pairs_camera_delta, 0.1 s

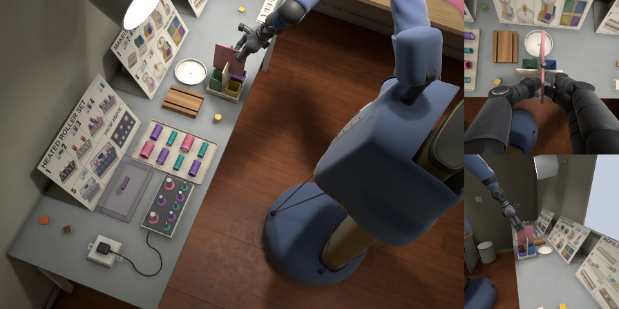R 28 -399 1816, -46 20 86, 37 -84 40, 0, tips 0 -10 175, 15 11 177, -15 11 177. Base. Camera 1680, 10 -45 -89

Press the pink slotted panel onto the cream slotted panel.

position x=+0 y=+7 z=+13 rotation rx=+0.0 ry=-0.1 rz=+0.0 thumb thumb_x=+0 thumb_y=+18 thumb_z=-10 index index_x=+0 index_y=-16 index_z=-8 middle middle_x=+0 middle_y=-14 middle_z=-6 | base forward=+0 left=+0 turn_left=+0.0
